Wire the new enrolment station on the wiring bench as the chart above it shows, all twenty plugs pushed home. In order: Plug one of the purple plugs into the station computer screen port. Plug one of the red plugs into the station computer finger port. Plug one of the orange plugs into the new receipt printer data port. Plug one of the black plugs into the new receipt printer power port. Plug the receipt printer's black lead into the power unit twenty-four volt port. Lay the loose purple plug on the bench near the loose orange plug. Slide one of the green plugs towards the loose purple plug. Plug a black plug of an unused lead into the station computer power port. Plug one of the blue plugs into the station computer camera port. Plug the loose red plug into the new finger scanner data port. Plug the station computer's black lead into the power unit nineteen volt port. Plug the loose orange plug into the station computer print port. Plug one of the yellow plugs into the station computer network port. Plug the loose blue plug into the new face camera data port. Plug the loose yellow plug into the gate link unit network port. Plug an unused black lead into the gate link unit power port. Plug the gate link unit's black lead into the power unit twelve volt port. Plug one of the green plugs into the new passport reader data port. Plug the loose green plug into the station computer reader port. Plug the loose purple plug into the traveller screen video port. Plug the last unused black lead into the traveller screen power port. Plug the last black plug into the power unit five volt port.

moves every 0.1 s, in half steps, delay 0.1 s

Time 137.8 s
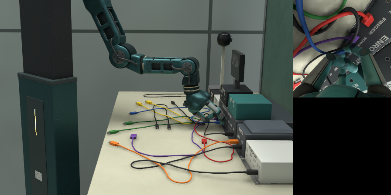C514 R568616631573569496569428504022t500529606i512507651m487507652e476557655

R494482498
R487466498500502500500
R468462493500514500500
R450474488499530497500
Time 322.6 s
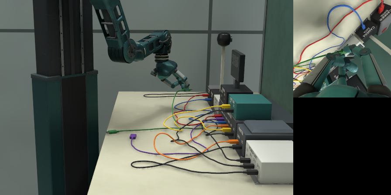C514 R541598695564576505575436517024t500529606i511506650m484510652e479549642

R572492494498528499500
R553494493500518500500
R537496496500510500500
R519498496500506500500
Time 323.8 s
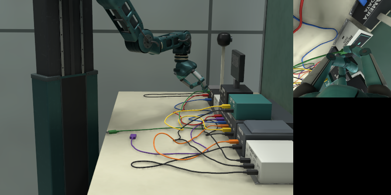C514 R559600693564576488577436499024t500529606i511506650m484510652e492542651

R500528500e498532499
hold
hold
hold
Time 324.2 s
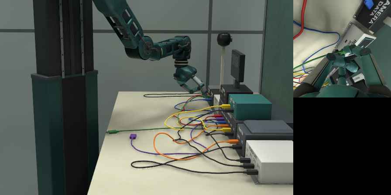C514 R559604693564576488577436499024t500529606i511506650m484510652e492548651

hold
hold
hold
hold
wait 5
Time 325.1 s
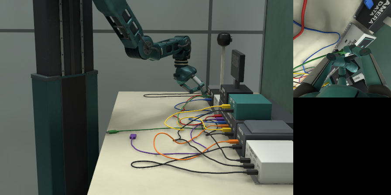C514 R559604693564576488577436499024t500529606i511506650m484510652e492548651

hold
hold
hold
hold
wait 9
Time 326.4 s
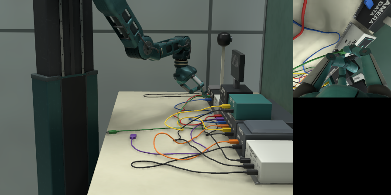C514 R559604693564576488577436499024t500529606i511506650m484510652e492548651

hold
hold
hold
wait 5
R502518501498500499500
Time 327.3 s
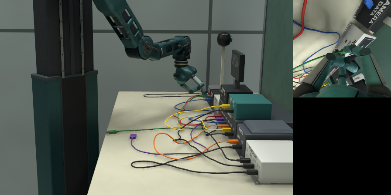C514 R559604693564576488577436499024t500529606i511506650m484509652e492548651

R503534499496500499500
R504544501494502501500
R508540503494502501500
R511534502
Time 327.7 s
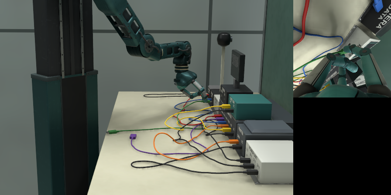C514 R560611693563576485577436500024t500529606i511506650m484509652e493546652

R513524502
R516514498
R516504498
R514500500
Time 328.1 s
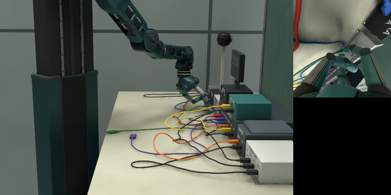C514 R563616693563576484577436501024t500529606i511506650m484510652e497542656

R514500500
R513500499
R513500499
R516500498
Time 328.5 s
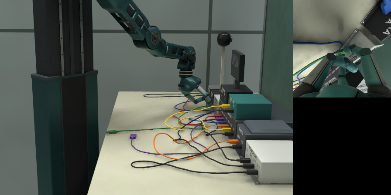C514 R565616693563576485577436501024t500529606i511506649m483510652e499539657

R517500500
hold
hold
R514500497
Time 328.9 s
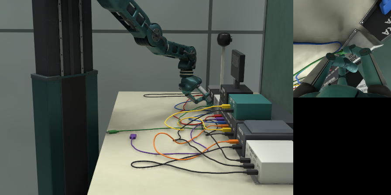C514 R565616694563576484577436501024t500529606i510506649m483510651e501537658

hold
hold
hold
R517500497
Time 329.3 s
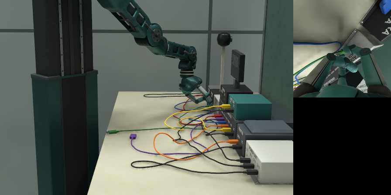C514 R566616694563576485577436501024t500529606i510506649m483510651e501537658

R521500497
R523500499
R518500498
R517502497
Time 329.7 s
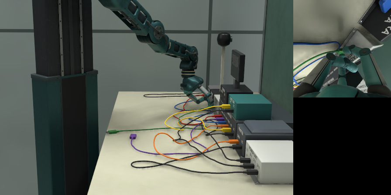C514 R567616694563576484577436501023t500529606i509505648m484509651e503534659

R512502496
R504502498
R495500497
hold
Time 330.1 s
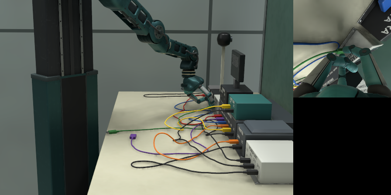C514 R568616694563576484577436501023t500529606i509505648m484509651e503534659

R495500497
hold
hold
hold
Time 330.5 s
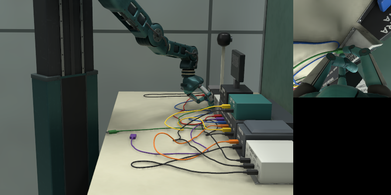C514 R567615694564576485577436501022t500529606i509505649m485509651e501536658

Ri504502498m496502499
Rt500500498i507504499m493504499
Rt500500497m493504498
Ri507504499m493504500
